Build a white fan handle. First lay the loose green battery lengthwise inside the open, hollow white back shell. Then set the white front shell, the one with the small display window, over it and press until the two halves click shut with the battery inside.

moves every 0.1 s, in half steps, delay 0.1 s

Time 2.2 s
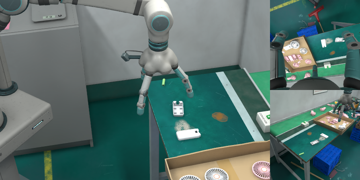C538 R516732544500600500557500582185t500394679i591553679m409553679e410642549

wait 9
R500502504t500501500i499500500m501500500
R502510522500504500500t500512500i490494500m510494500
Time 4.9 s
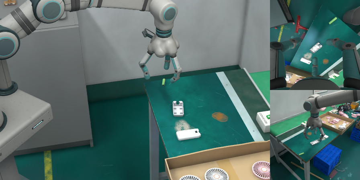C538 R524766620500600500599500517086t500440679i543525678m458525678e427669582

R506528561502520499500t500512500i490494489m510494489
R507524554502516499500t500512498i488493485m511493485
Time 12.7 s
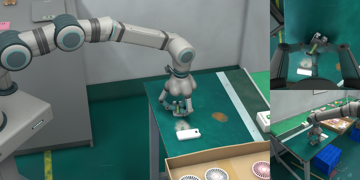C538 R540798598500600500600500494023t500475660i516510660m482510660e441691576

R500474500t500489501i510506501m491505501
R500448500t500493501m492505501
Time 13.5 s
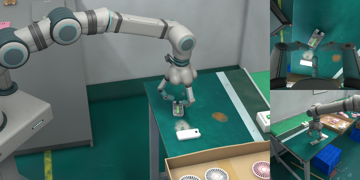C538 R540785598500600500600500494042t500469661i526515661m474515661e439685575

hold
Rt500493507i507504507m493504507
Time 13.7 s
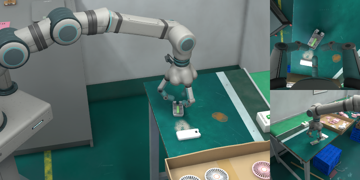C538 R540785598500600500600500494042t500469661i526515661m474515661e439685575

Rt500476516i525514518m475515518
Rt500448520i548528520m452528520
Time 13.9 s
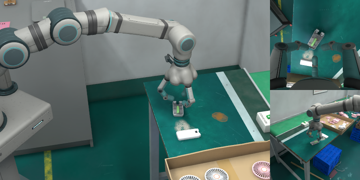C538 R540785598500600500600500494059t500461668i534520669m466520669e439685575

Rt500438512i556532511m444532511
Rt500452502m459524501
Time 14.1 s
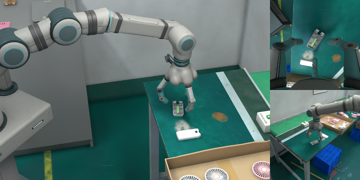C538 R540785598500600500600500494118t500433681i560535681m440535681e439685575

Rt500473496i522513496m478513496
Rt500490497
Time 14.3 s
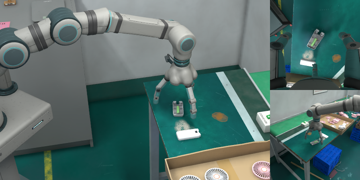C538 R540785598500600500600500494181t500400681i587550681m413550680e439685575

hold
hold
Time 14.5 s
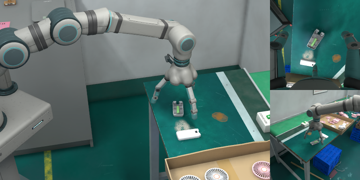C538 R540785598500600500600500494185t500395679i591553679m409553679e439685575

hold
R502500487500486500500t500512500i492495500m508495500
